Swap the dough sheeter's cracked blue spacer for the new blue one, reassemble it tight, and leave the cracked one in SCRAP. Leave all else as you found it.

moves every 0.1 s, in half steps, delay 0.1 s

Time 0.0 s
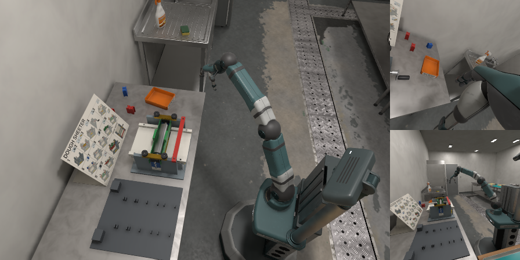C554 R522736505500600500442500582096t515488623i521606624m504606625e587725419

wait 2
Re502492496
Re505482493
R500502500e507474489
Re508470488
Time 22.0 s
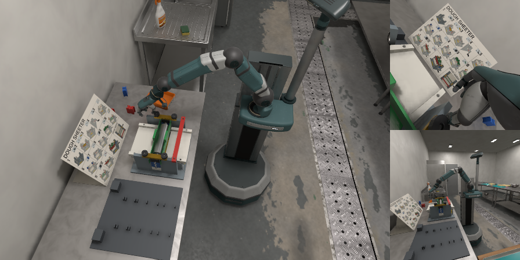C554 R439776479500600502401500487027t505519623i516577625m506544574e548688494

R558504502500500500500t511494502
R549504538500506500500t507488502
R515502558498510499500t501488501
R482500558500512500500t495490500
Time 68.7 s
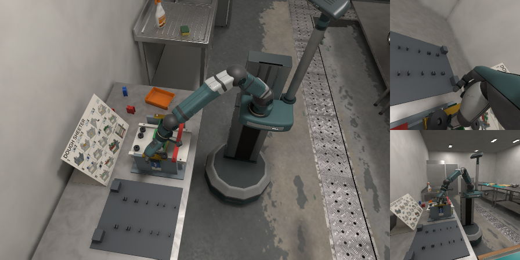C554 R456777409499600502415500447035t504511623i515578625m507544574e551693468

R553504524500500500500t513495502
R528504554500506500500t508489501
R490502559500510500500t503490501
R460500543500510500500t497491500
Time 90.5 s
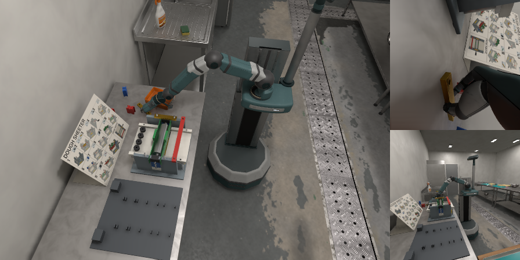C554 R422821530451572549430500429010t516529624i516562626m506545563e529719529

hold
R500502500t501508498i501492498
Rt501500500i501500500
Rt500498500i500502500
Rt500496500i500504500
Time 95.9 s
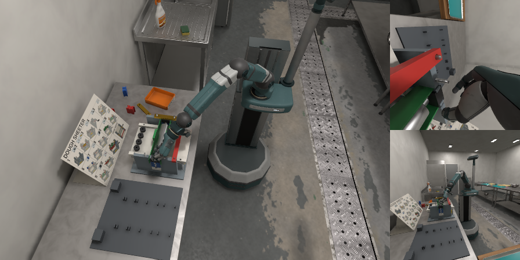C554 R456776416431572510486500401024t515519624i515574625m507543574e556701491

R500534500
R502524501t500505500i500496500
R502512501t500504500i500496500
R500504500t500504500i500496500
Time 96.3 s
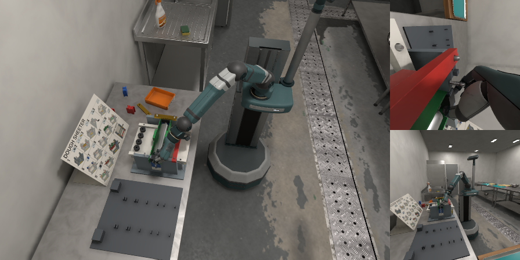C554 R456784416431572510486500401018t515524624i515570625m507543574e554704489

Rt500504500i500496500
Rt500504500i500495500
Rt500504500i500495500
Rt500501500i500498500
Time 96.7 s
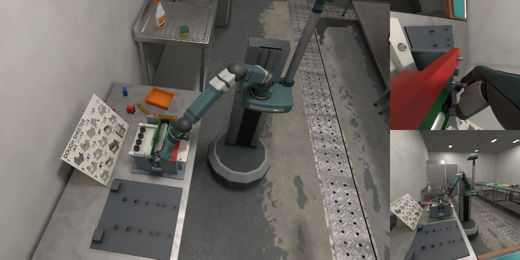C554 R456785416431572510486500401012t515528624i515566626m507543574e554704489

Rt501505498i501495498m500500499
Rt501509497i501491497m500500497
R500496500t501510497i501491497
R500478500t500510498i501491498m500500497
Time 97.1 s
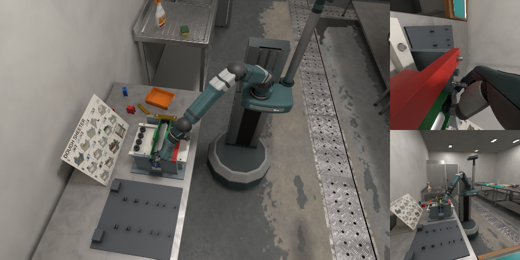C554 R456785416431572510486500401011t515529624i515565625m507543572e554704489

R500460500m500500497
R500454500m500500497
R503458499m500500497
R506466492500498500500
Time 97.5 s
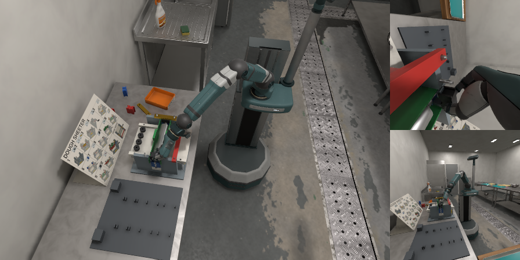C554 R456777416431572510486500401011t515529624i515565625m507543569e555702491

R514476482m500500497
R529494461500494500500
R546514443500490500500
R554530431500486500500m500501498
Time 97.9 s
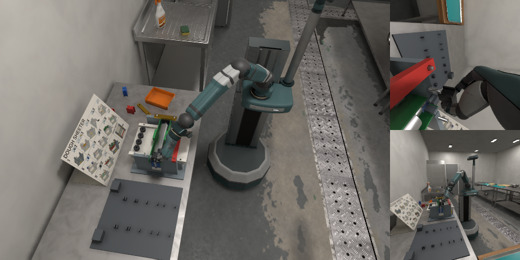C554 R460774410431572507490500401011t515529624i515565625m507544566e558700490

R556540428500486500500
R554554431500486500500
R551566437500488500500m500501498
R544578446500490500500
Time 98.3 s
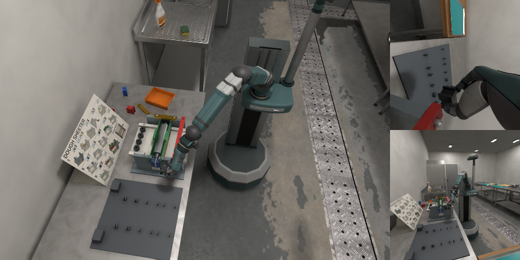C554 R471784395431572501500500400011t515529624i515565625m507545564e559704483

R534586457500492500500
R525592470500494500500
R517590480
R511574488
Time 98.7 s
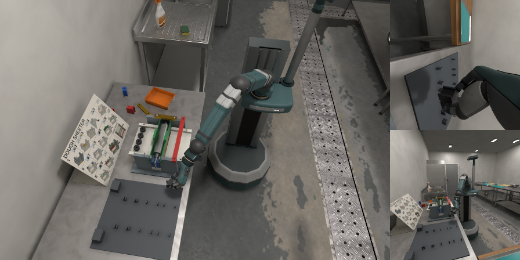C554 R477802387431572497505501400011t515529624i515565625m507545562e558714476

R505552494
R503526499
hold
R500500500500500500500
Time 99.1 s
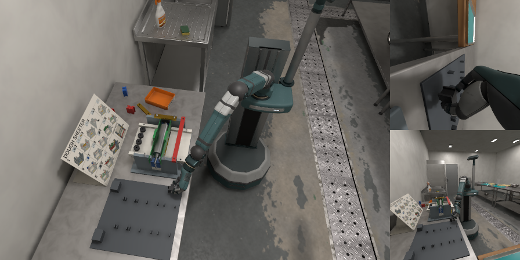C554 R478811386431572497505500400011t515529624i515565625m507545562e557721473

hold
R500502500
R500512500
R500522500
R500526500
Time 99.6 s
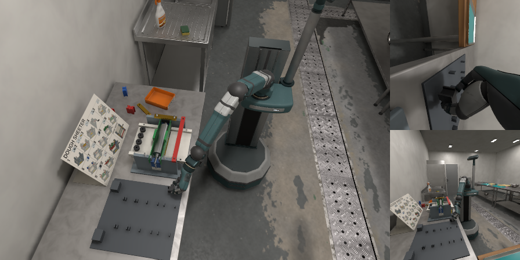C554 R478813386431572497505500400011t515529624i515565625m507545562e557721472

R500520500
R500510500
hold
hold
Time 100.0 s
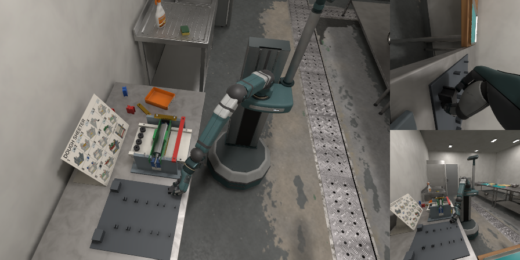C554 R478816386431572497505500400011t515529624i515565625m507545562e556724472

Rt501507498i501493498
Rt500502499i500498499
Rt500499500i500501500
Rt500497500i500503500
Rt500495500i500505500
Rt500491500i500509500m500499505
Rt500493500i500506500m500498507
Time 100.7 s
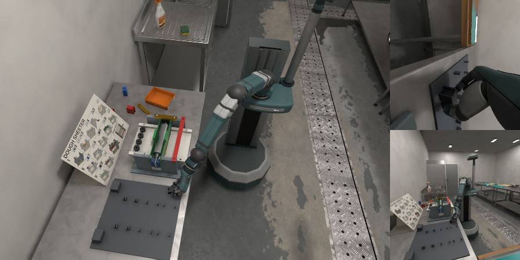C554 R478817386431572497505500400017t515525624i515569625m507545562e556724472

Rm499499508
Rm499499507
hold
R500496500m500500502
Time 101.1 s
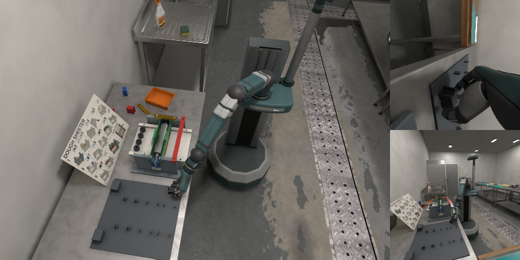C554 R478817386431572497505500400025t515520624i515574625m506543571e556724472

R500476500m500501502
R499452502
R496424507500502500500
R494406512m500500501
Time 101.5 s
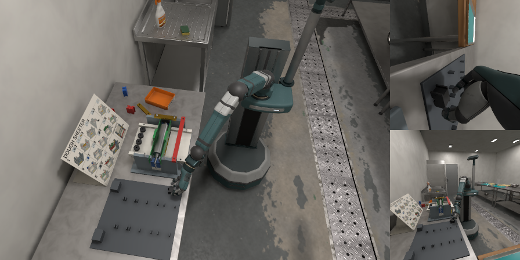C554 R478810386431572497505500400025t515519624i515574625m506544574e557721473

R490398520500504500500
R486400527501506498500
R478402534501506498500t501505500i501496500m500500499
R474406541501508498500t501500500i500500501m501500500
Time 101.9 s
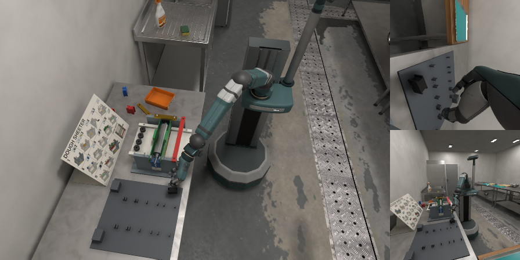C554 R476789391431573499502500400025t515519624i515574625m506544574e560709479

R469412551501510498500t500504500i500496500m500500499
R465418558501510498500t500499500i499501500m500500501
R461426566500512500500
R458434568498512499500
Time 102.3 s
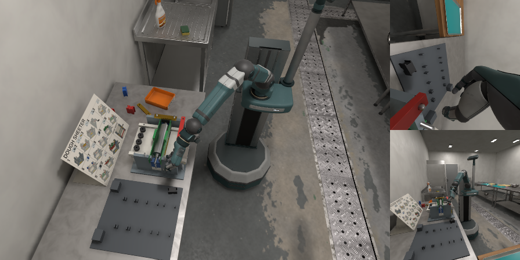C554 R470771402432573503495500400021t515522624i515572626m506543574e562699487

R460452563501512498500
R468472553501510498500
R479498536
R487518520500504500500
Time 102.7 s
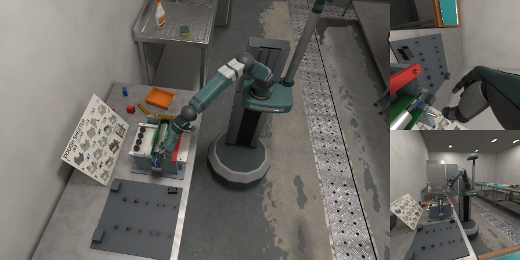C554 R463762414433574508488500401023t515521624i515573626m506544575e562694493

R494518508
hold
hold
hold
B499500501
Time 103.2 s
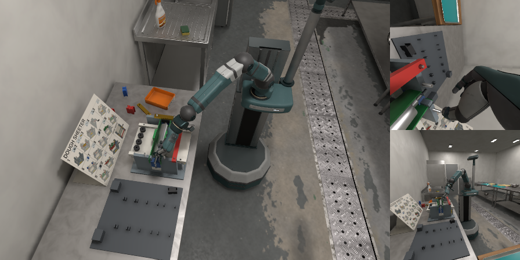C554 R462765416433574509487500401023t515521624i515573626m506544575e561695494

B491500506
B476500517
B461499529
R503494506 B450498537
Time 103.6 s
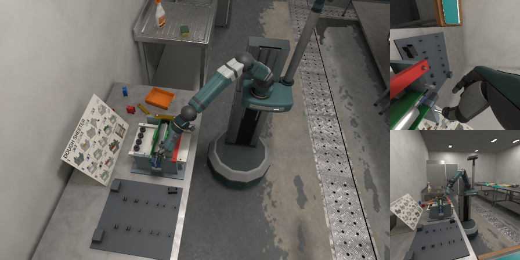C554 R464766416433574508488501401023t515521624i515573626m506544575e562695497

B446498539
R501502498 B449498535
B458499529
B474499518
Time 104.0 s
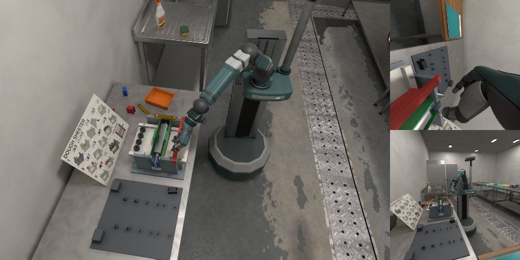C554 R481765424433574501499500400023t515521624i515573626m506544575e570695514

R497502498 B488500506
B488500492
B474500478
B458501468
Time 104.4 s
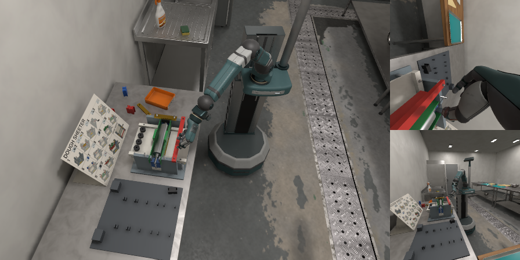C554 R486765427433574499502500400023t515521624i515573626m506544575e572695521

R499494512 B448502461
B446502460
B452501466
B464501475
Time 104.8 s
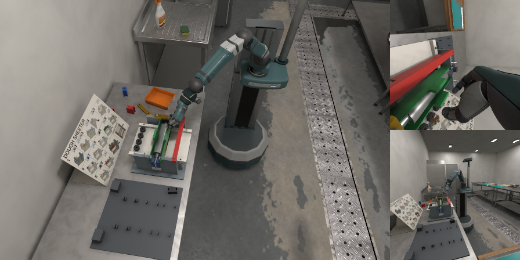C554 R470765463433574506491500400023t515521624i515573626m506544575e566695545

R502500497 B480500485
R502502492
hold
hold
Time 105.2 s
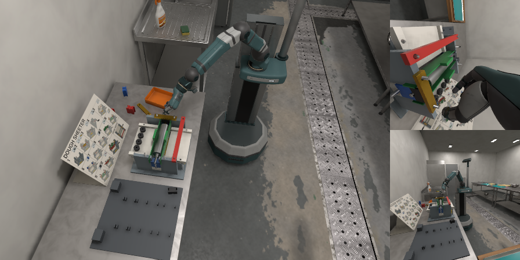C554 R465765480433574509486500401023t515521624i515573626m506544575e565695558

hold
R498500504
hold
hold
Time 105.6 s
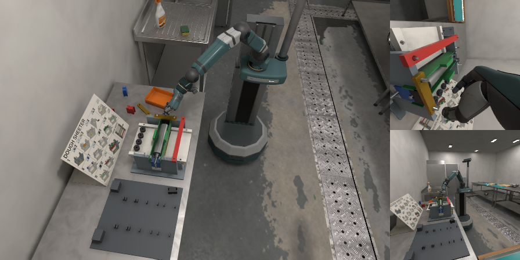C554 R465765479433574509487500401023t515521624i515573626m506544575e565695557

hold
R500510504
R500522509501500503500
R498532508
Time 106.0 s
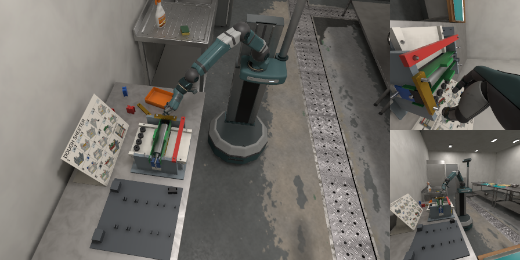C554 R465765479433574509486500401023t515521624i515573626m506544575e565695557

R498532504
R500522500
hold
hold
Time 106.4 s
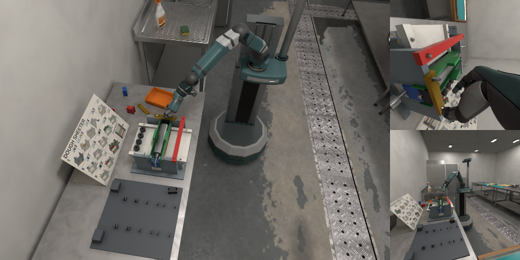C554 R465772480432573509487500401023t515521624i515573626m506544575e564696557

hold
R501520498
R502540496t500504500i500494500
R501546498
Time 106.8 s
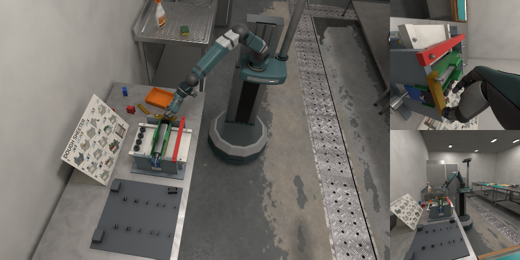C554 R465773480432573509487500401023t515521624i515573626m506544575e563696556

R500536500t500504500i500494500
R500518500t500504500i500494500
Ri500494500
Rt500503500i500494500
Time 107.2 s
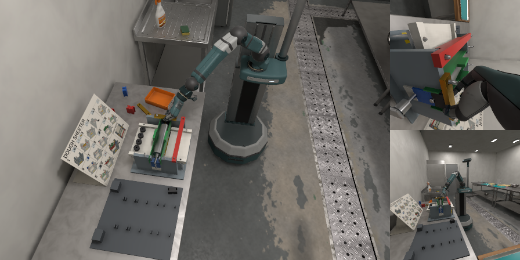C554 R465780480432573509487500401015t515526624i515566626m506544575e562699555

Rt500504500i501494500
R500500500500500500500i500499499
Rt500502499i501495498m500500499
Rt501508498i502489497m500500497
Rt501513496i503483495
R502498501t501515496i502483495m500500497
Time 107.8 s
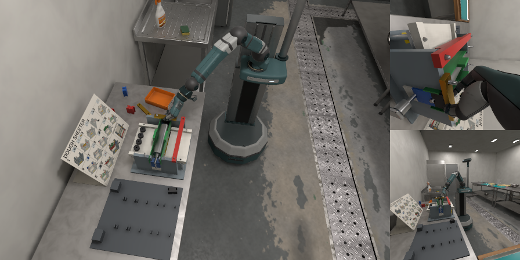C554 R465780480432573509487500401011t515527624i515563625m506544574e561699555

R502480501t501515496i502483494m500500497
R502458501m500500497
R501446503m500500497
R502454505m500500497
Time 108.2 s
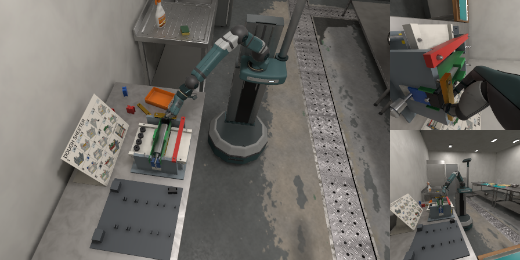C554 R465777480433573509487500401010t515528624i515561626m506544570e562698556

R509472518500502500500
R518488534m500500497
R534508560500504500500
R543522581500506500500m500500497
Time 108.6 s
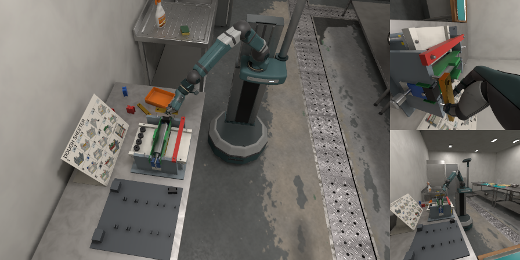C554 R468771485432573510486500401010t516528624i515561625m506544567e566693559

R547530592500508500500
R549534593500508500500
R549540593501508498500m500501498
R547546592501508498500
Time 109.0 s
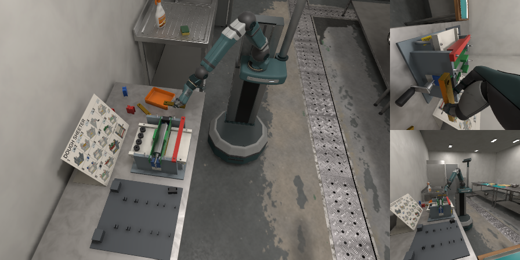C554 R478778503433573513481499402010t516528624i515561625m507544564e572685567

R542556585500508500500
R537568576500508500500
R532582564501506498500
R526592554501506498500
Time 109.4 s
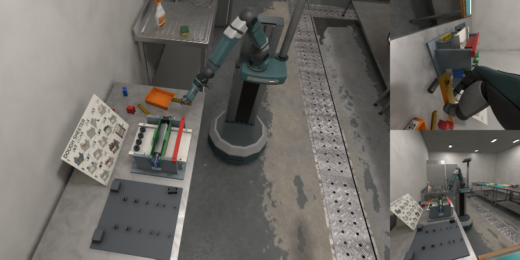C554 R487791520434573517475499403011t516528624i515561625m507545563e574682572

R518598539
R511598526501502498500
R506580514500502500500
R503556506
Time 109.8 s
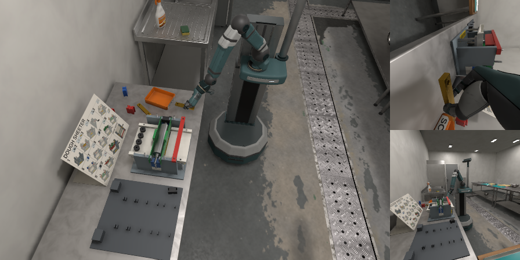C554 R491811527435573519472500404011t516528624i515561625m507545563e565689567

R504528502
R502508501
R500498500
hold
R500500500
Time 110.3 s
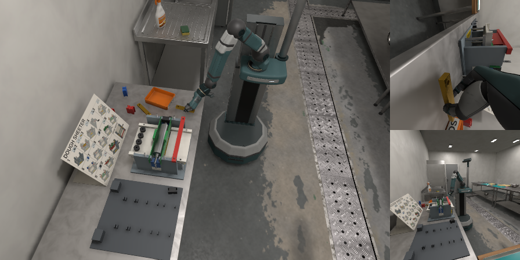C554 R491817528434573519472500404011t516528624i515561625m507545563e560694565

R498508499
R497518496
R499520497
R500516500
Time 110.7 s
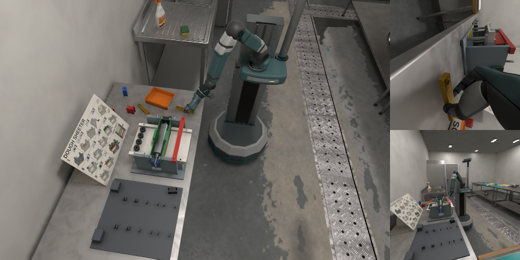C554 R490820527434573519472500404011t516528624i515561625m507545563e558696564

R502508501
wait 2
R500498500
Rt500512497i502488496
Rt500504499i501496499
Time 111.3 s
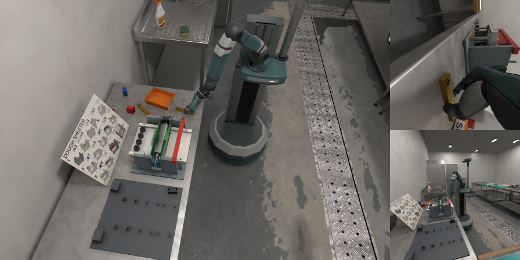C554 R491821527434573519472500404011t516528624i515561625m507545563e557698563

Rt500499500i500501500
Rt500497500i500503500
Rt500495500i499505500
Rt500491500i500512500m500499505
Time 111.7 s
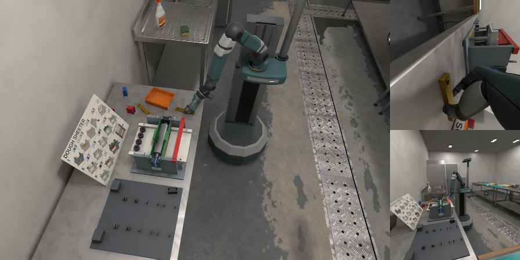C554 R490821527434573519472500404014t516525624i515564626m507545563e557698563

Rt500494500i500510500m500499504
Rt499498500i500506500m500499508
Rm500499507
Ri500499500m500500506
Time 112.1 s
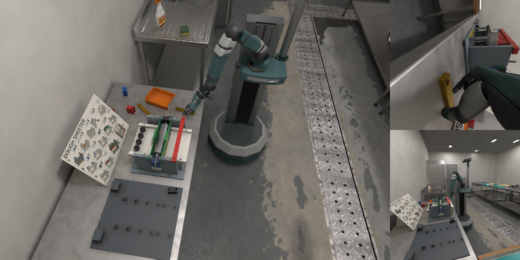C554 R491821527434573519472500404025t516519624i515574626m507544567e557698563

R500498500m500500504
R500478500
R499454497
R497428494
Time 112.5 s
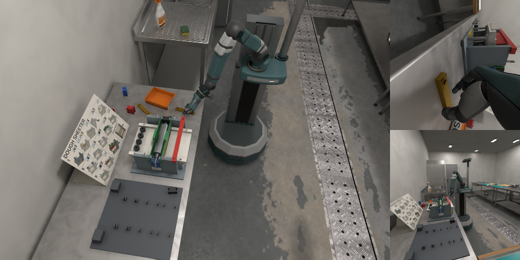C554 R490818527434573519472500404023t515520624i515573626m507543574e558696563

R493410487501498498500
R489402478
R483402468500496500500t500499500i500501500
R477408458500496500500
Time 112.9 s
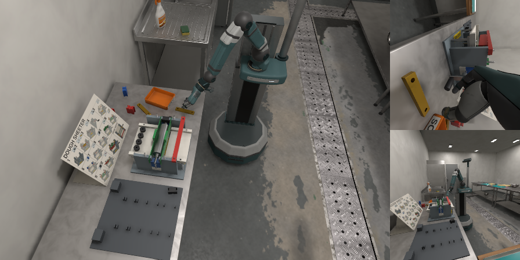C554 R489800524435574518474500404023t515520624i515573626m507543574e568686569

R472416449500494500500
R467424438500494500500
R464432430500494500500
R461444423500492500500
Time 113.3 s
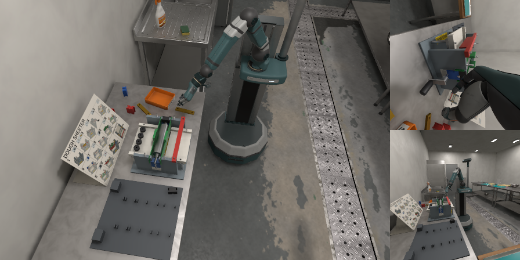C554 R483784514434573516477500403024t515520624i515574626m507543574e574682571

R458452420500492500500
R456460416499492502500
R455466413499492502500
R458470415500494500500
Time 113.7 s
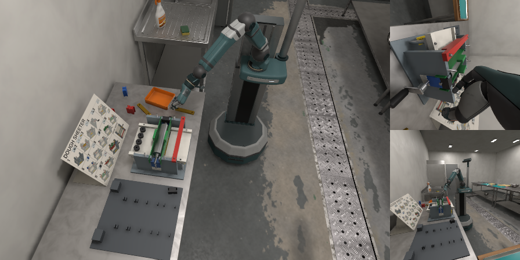C554 R473773496433573512483501401024t515520624i515574626m507543574e571686566

R461476423500494500500
R472488441
R482504461
R492522480499498502500
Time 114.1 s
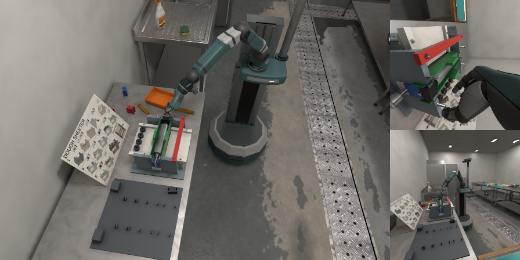C554 R466769482433574510486501401025t515520624i515574626m507543574e565694558

R497532492
R502524496
R503510499
R502502501
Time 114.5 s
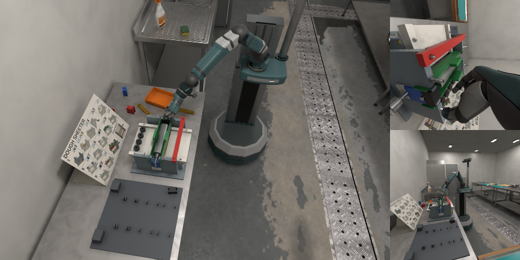C554 R465774480433573509487501401025t515520624i515574626m507543574e563697556

hold
R500502500
R500516500
R500530500
R500540500
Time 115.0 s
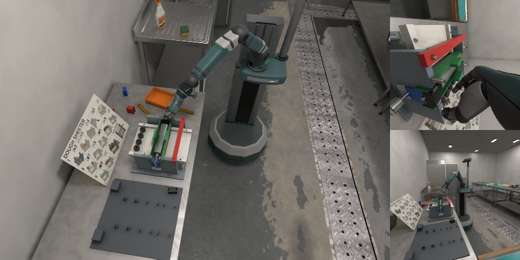C554 R465775480433573509487501401025t515520624i515574626m507543574e563697556

R500540500t500505500i500494500
R500534500
R500524500t500505500i500494500
R502512501t500504500i500493499
